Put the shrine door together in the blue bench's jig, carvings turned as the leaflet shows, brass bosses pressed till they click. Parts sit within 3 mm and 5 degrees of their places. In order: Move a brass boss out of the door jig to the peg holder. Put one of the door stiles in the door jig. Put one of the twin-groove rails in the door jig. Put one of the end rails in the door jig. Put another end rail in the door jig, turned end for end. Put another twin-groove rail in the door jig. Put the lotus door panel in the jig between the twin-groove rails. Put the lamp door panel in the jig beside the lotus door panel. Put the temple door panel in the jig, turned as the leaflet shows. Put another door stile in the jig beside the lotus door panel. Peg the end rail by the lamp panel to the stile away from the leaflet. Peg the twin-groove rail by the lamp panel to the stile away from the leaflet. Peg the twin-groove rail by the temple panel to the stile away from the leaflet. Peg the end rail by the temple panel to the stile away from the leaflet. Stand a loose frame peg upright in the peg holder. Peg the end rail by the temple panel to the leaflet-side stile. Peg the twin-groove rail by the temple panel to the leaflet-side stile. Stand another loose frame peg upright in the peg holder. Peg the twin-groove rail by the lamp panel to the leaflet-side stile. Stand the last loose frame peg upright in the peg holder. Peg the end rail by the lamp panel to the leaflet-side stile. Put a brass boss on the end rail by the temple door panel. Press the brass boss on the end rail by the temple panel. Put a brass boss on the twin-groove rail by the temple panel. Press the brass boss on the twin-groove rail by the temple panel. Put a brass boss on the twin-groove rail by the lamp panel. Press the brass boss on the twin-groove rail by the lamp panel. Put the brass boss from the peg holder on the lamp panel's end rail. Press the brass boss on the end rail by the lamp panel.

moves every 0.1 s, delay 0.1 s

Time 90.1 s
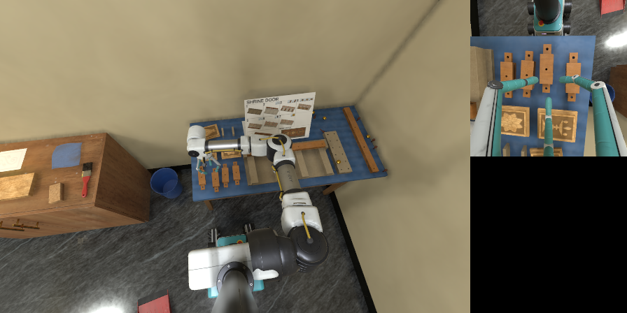C564 R465766356513598483410519539052t500467699i528516700m472516699e544680344

R476506489501543495500e483509496
R478507489501543495500e486508496
R478512488501542495500
R479517486501541495500
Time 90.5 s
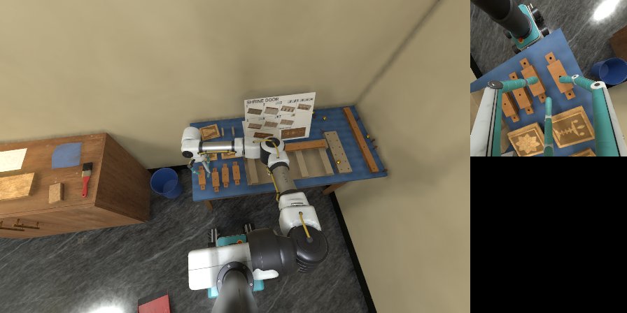C564 R456769351509597478447523582052t500467699i528516700m472516699e537685342

R483522487501536496500
R489522489501530497500
R495516493500519498500
R498508496500510499500
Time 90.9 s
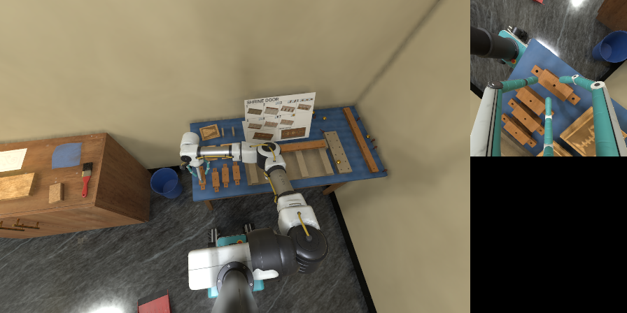C564 R451777348504597476481524595052t500467699i528516700m472516699e535691340

hold
hold
hold
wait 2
R500504497
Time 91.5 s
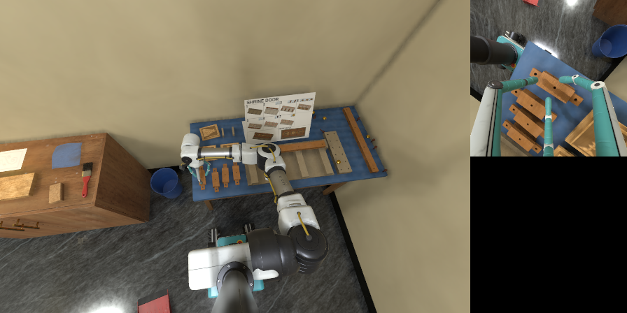C564 R451778347504597476484524596052t500467699i528516700m472516699e535691340

R500509494
R500513493
R500514494
R500513495
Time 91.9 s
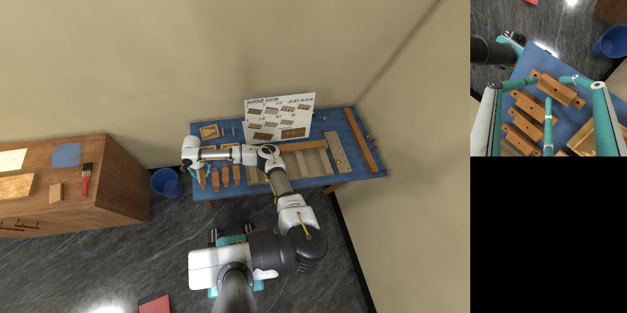C564 R451781346504597476484524596052t500467699i528516700m472516699e535693339

R500512495
hold
R499503498
hold
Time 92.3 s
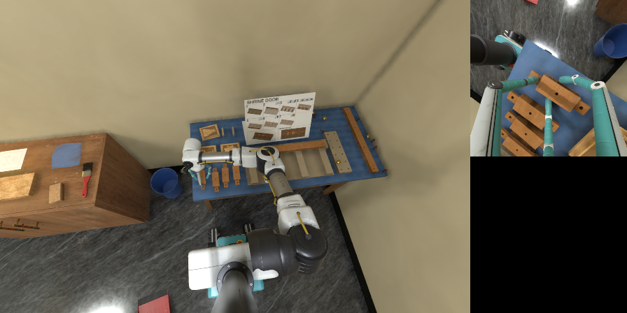C564 R451785345504597476484524596052t500467699i528516700m472516699e535695338

R499500499t500502500i497498500m502499500
Rt500505500i495497500m504498500
Ri495497500m504498500
Rt500504500i495497500m504498500
Rt500499500i495497500m504498500
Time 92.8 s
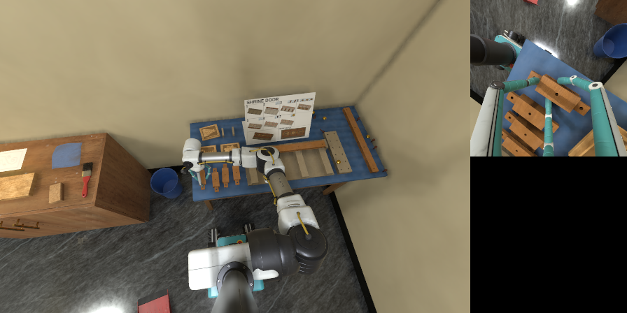C564 R451785345504597476484524596043t500472699i523513700m475514700e535695338

Rt500503499i495497498m504498499
Rt500510498i488494496m512493497
Rt500516496i480489493m520489494
Rt500516496i479488493m522488493
hold
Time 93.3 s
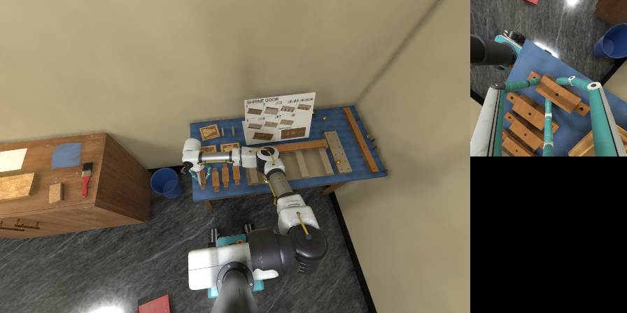C564 R451785345504597476484524596038t500474699i521512699m477513699e535695338

Rm521489493
Ri480489493m520490493
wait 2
R499488499
R501478499e505487507
R510470498
R523471498
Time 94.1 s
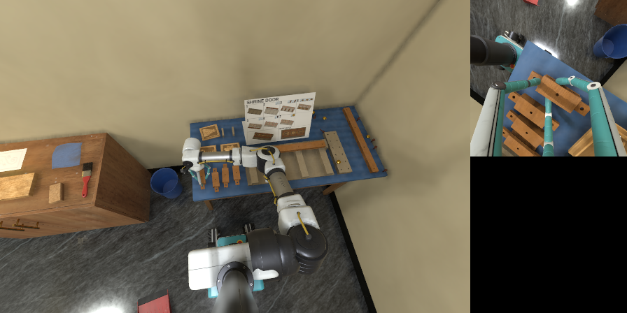C564 R452781345504597476484524596038t500474699i522512699m477513699e537692340

R541476496
R555482496
R565487494
R569489494i479490493m521491493
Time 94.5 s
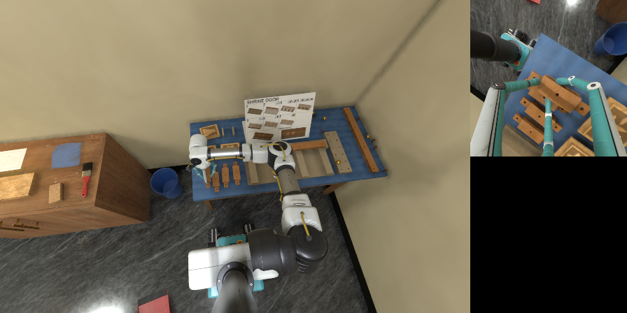C564 R466773344503597476484524596038t500474699i522512699m477513699e556689341

R569489494e567489492
R568490494e566486489
R568490496500501499500
R568491498
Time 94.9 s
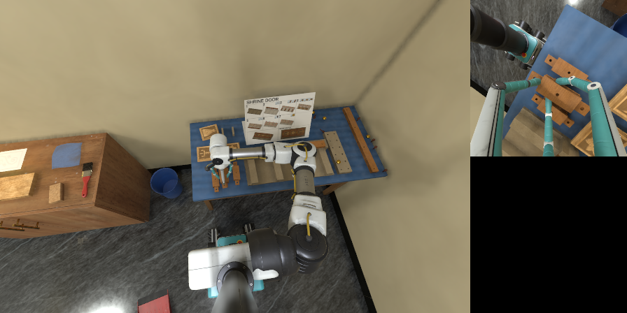C564 R489770343503597477484524596038t500475699i522512699m477513699e578686338

R568491503
R568493507
R567495513
R567497517
